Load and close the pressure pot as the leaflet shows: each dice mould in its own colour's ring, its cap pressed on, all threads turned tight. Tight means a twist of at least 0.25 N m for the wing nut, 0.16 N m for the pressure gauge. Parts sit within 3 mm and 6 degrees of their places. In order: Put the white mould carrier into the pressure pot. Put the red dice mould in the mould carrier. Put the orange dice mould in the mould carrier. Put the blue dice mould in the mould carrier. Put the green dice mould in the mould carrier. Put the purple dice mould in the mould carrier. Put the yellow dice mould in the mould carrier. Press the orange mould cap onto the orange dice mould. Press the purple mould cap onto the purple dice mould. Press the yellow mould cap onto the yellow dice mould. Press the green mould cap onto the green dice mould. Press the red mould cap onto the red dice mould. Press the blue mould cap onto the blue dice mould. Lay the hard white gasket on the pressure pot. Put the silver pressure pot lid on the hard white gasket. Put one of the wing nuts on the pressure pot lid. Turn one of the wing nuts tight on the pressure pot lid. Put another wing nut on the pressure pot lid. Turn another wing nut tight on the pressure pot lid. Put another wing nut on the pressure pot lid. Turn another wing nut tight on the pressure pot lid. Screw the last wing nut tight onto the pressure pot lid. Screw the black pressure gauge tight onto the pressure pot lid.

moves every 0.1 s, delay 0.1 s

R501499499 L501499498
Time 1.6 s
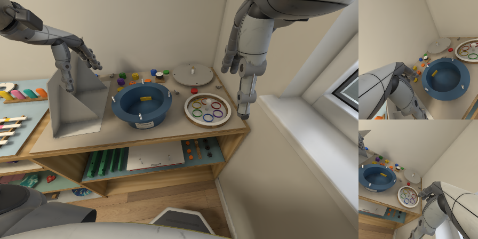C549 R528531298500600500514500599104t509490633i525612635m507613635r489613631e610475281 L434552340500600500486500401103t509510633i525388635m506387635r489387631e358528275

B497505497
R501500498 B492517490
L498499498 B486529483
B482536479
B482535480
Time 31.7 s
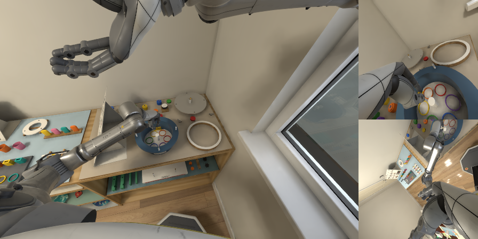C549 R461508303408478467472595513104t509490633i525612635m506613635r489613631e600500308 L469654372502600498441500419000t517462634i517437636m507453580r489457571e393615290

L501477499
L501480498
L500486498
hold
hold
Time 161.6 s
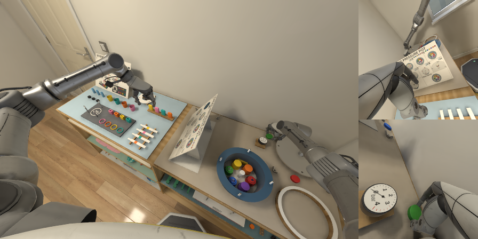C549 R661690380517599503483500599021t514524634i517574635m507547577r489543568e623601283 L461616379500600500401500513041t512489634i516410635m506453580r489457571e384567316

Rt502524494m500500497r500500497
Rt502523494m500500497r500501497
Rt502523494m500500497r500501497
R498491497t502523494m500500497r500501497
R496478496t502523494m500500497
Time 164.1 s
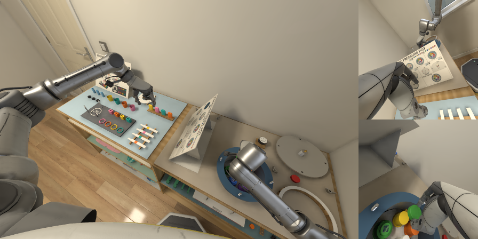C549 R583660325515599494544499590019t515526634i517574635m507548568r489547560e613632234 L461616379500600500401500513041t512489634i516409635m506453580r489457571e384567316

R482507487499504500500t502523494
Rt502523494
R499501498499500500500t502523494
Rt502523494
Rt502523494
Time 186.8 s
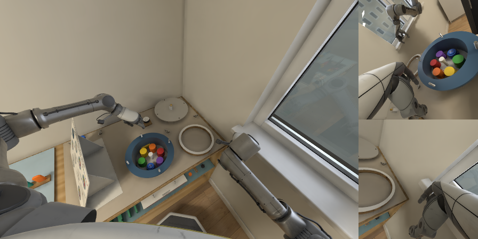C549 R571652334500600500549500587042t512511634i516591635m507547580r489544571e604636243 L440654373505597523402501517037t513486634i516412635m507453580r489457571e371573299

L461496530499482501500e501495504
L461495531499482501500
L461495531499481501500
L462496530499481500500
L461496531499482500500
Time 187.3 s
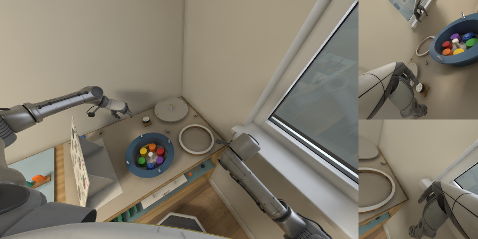C549 R571651334500600500549500587042t512511634i516591635m507547580r489544571e604636243 L418652390497598520402501482037t513486634i516412635m507453580r489457571e371571300

L460495527499482501500
L460495521499482501500e506497509
L459496509499481500500e499494501
L457495494499481500500e489491489
L456495482499482500500e482489479
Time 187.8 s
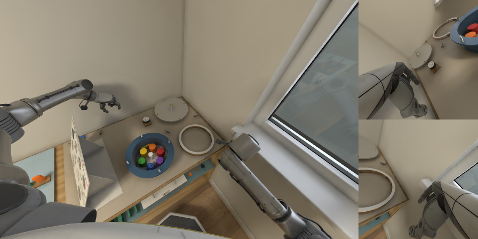C549 R571652333500600500549500587042t512511634i516591635m507547580r489544571e604636243 L395651403492599514414500449037t513486634i516412635m507453580r489457571e373571303

L455495477500482499500e481487477
L455496476500482499500
L456496476499482499500
L456497476498482499500
L455497477499481499500
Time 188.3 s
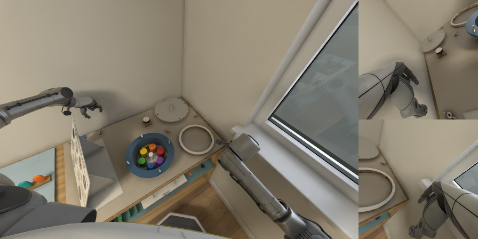C549 R572652334500600500549500587042t512511634i516591635m507547580r489544571e605636243 L370650392490599509437501423037t513486634i516412635m507453580r489457571e363563290

L460507478499483499500
L467525481499486499500
L473539485500489499500e504523502
L477544488500491500500
L479546489500491500500
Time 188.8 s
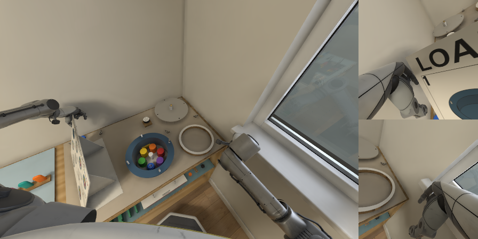C549 R572652334500600500549500587042t512511634i516591635m507547580r489544571e605636244 L349659382491600504462500408037t513486634i516412635m507453580r489457571e361564284

L479546488500491500500
L482540489500493500500
L487531491500495501500
L493519494500497501500
L498507497
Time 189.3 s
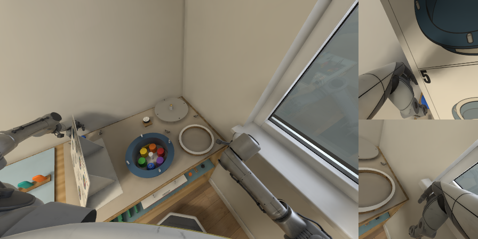C549 R572652334500600500549500587042t512511634i516591635m507547580r489544571e605636243 L338682376492600502475500403037t513486634i516412635m507453580r489457571e367583286

hold
hold
hold
hold
hold
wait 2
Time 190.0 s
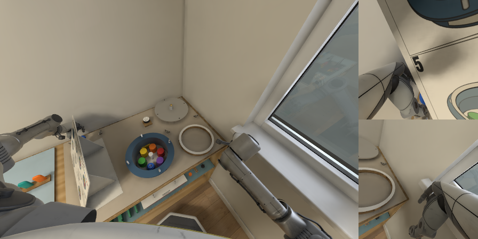C549 R572652334500600500549500587042t512511634i516591635m507547580r489544571e605636243 L337684376492600502476500403037t513486634i516412635m507453580r489457571e368585287

hold
L502498498
hold
L502498499
hold
hold
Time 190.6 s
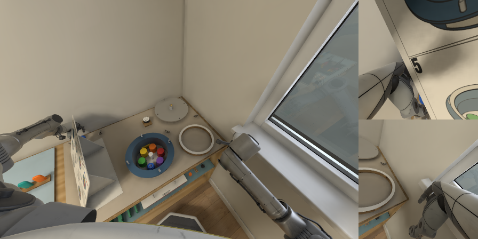C549 R572652334500600500549500587042t512511634i516591635m507547580r489544571e605636243 L338684376492600502476500403037t513486634i516412635m507453580r489457571e368585287

hold
L501498498500499500500
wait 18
L501497499
hold
hold
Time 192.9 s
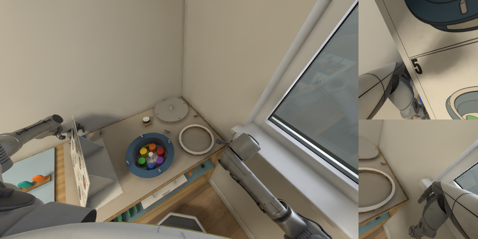C549 R572652334500600500549500587042t512511634i516591635m507547580r489544571e605636243 L338683376492600502477500403037t513486634i516412635m507453580r489457571e368584287

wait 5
L502499499501501501500
hold
L501498498500500500500
L501498498
hold
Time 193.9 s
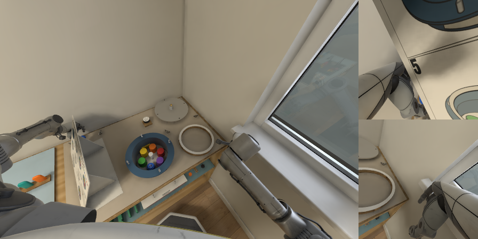C549 R572652334500600500549500587042t512511634i516591635m507547580r489544571e605636243 L338684376491600502476500403037t513486634i516412635m507453580r489457571e368584286

hold
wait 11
L501506499t500496500i500504500
L501513499t501493500i500507500
L501515499t501490500i500510500
L501512499t501491500i500510500
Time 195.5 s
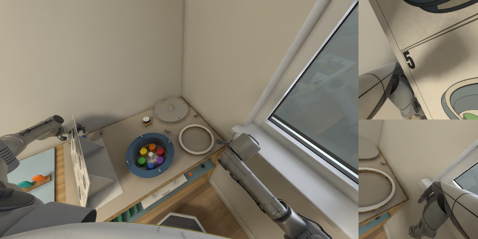C549 R572652334500600500549500587042t512511634i516591635m507547580r489544571e605636243 L338687376492600502476500403031t513483634i516416635m507453580r489457571e370588288

L501506499t501492500i500505500
Lt499503500i500501500
L502499498t500494498i501509498m500500499r500500499
Lt501484496i503518495m500500497r500500497
Lt502476494i504523493m500500496
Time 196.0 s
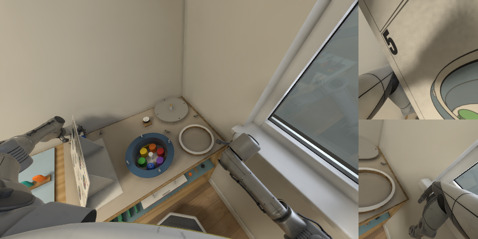C549 R572652334500600500549500587042t512511634i516591635m507547580r489544571e604636243 L338690376491600502476500403023t514478634i516424635m507453580r489457571e374592290

Lt502477495i503522494r500500497
Lt502477494i502522493m500500497r500500497
Lt502477494m500500497r500500497
L501495499t502477494i503522494m500500497r500499497
L502483500t501478494m500500497r500499497e489484496
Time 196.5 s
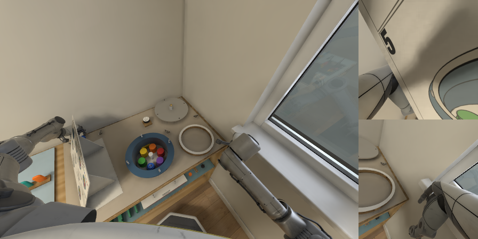C549 R572652334500600500549500587042t512511634i516591635m507547580r489544571e605636243 L338691376491600502476500403019t514475634i516427635m507453574r489456565e374592290

L506469501t501478494m500500497r500499497
L514458504500502500500t502478494m500500497
L522452508500505500500t502478494m500499497r500499498
L526450511500507500500t502478494
L528450512500507499500t502478495m500499498r500498499e491463501
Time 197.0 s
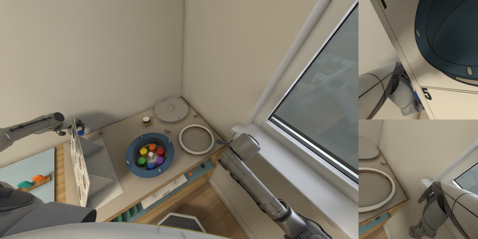C549 R572652334500600500549500587042t512511634i516591635m507547580r489544571e605636243 L344672379491600503472500404019t514475633i517427635m507452569r489455561e362570285

L528450512500506499500t502478495i502522493e494464502
L529453513500506499500t502478494
L536469516500508499500t502478494
L544486520500510500500t502478494
L548497524500511500500t502478494
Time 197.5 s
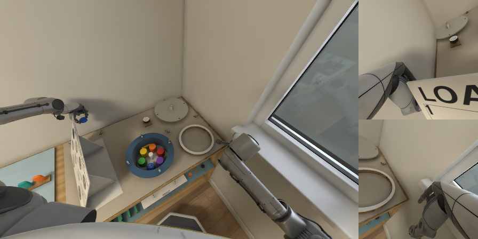C549 R572652334500600500549500587042t512511634i516591635m507547580r489544571e605636243 L359652386492600504461500408019t514475634i516427635m507452567r489453560e361558286

L551502525500512499500t502478494
L551504524500512499500t502478494
L550504522500512500500t502478494e520514527
L551503516501512500500t502478494
L552503507501513500500t502478494
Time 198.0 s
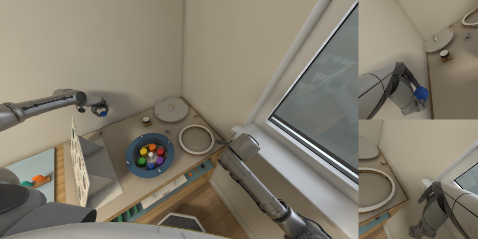C549 R572652334500600500549500587042t512511634i516591635m507547580r489544571e605636243 L385653399493600505441500419019t514475634i516427635m507452567r489453560e369565298

L548504486500513500500t502478494
L543504468500512500500t502478494
L536504458500512500500t502478494
L535504454500512499500t502478494e490493488
L535504454500511499500t502478494
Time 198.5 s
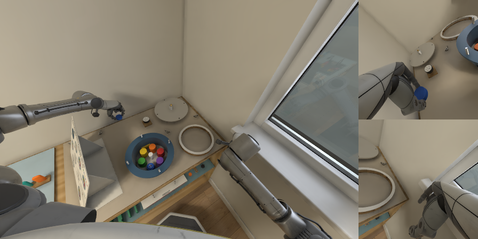C549 R571652333500600500549500587042t512511634i516591635m507547580r489544571e604636243 L410656391494600507424500435019t514475634i516427635m507452567r489453560e368566298

L535505455500511500500t502478494
L535505455499512500500t501478494
L536505454499512499500t501478494
L535504454500512499500t501478494
L535504454500511499500t501478494
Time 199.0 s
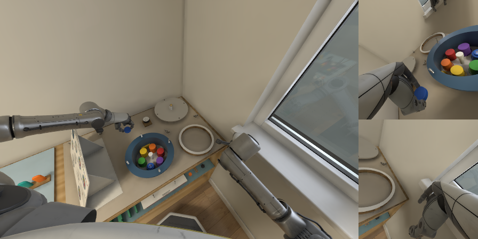C549 R571652334500600500549500587042t512511634i516591635m507547580r489544571e604636243 L429659367495600508412500453019t514475634i516427635m507452567r489453560e364564291

L535505454499511499500t501478494
L535505455499512500500t501478494
L535505455499512500500t501478494
L536505455499512499500t501478494
L535504456500512499500t501478494
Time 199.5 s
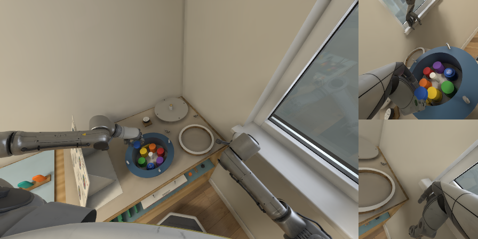C549 R571652334500600500549500587042t512511634i516591635m507547580r489544571e604636244 L448661343497600509403500474019t514475634i516427635m507452567r489453560e363571286

L534504457500511500500t501478494
L527503465500509500500t501478494
L520502475500506500500t501478494
L511501486499503500500t501478494
Lt501478494
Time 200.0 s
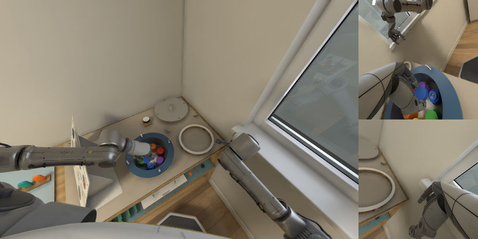C549 R571652334500600500549500587042t512511634i516591635m507547580r489544571e604636244 L463664324499600510400500492019t514475634i516427635m507452567r489453560e365581284

Lt501478494i504522493
Lt501478494
Lt501478494
Lt501478494
Lt501478494
